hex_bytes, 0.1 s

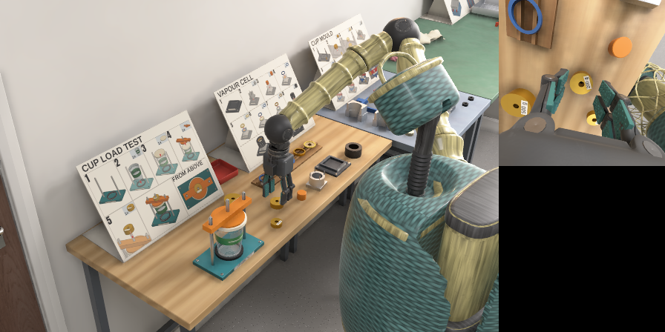R 82 1091 1493, 0 100 -1, 79 -1 -61, 56. Camera 1139, 0 55 83, 100 1 0

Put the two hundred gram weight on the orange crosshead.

80080B85680080080085B
